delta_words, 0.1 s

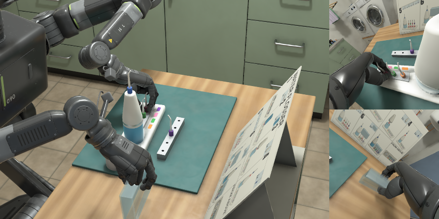R -99 847 861, 0 100 0, 96 0 -28, 28, tips 15 23 124, 24 66 125, 6 67 125, -10 43 56, -22 42 51. L -91 898 1226, 15 98 -14, -94 10 -32, 4, tips 15 -38 124, 24 -55 125, 6 -58 125, -10 -43 56, -22 -42 51. Base. Camera 954, -2 60 80, 100 4 0

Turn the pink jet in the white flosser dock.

R right 0 close 15t503515497i499493498m500493497r500499500l500500500 L right 0 tipaway 0 close 4t501492497i499504498m500505498r500500500l500500500 B500500500
